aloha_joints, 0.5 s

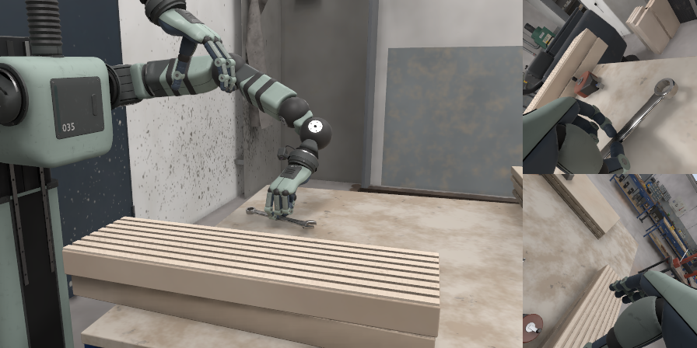R joints 153 23 55 98 63 -20 -17, 520 -132 1116, 0 0 -100, 100 0 0, 81, tips 13 -10 103, 18 89 104, 3 90 105, -11 90 102. L joints 101 15 43 55 10 -62 -112, 571 74 831, -3 -7 -100, 25 97 -8, 4, tips 15 -27 90, 17 -47 93, 5 -38 52, -9 -36 47. Torso joints 659. Camera 913 -799 1152, -39 89 -23, 92 40 -1
[1.767, 0.255, 0.751, 0.964, 0.182, -1.087, -1.950, 0.04, 0.015, -0.027, 0.090, 0.017, -0.047, 0.093, 0.005, -0.038, 0.052, -0.009, -0.036, 0.047, 2.663, 0.405, 0.960, 1.718, 1.093, -0.342, -0.301, 1.00, 0.013, -0.010, 0.103, 0.018, 0.089, 0.104, 0.003, 0.090, 0.105, -0.011, 0.090, 0.102, 0.659]

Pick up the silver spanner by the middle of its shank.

[1.743, 0.248, 0.746, 0.946, 0.170, -1.083, -1.955, 0.00, 0.015, -0.032, 0.088, 0.017, -0.040, 0.088, 0.005, -0.038, 0.053, -0.009, -0.036, 0.047, 2.663, 0.405, 0.960, 1.719, 1.093, -0.342, -0.301, 1.00, 0.013, -0.010, 0.103, 0.018, 0.089, 0.104, 0.003, 0.090, 0.105, -0.011, 0.090, 0.102, 0.659]
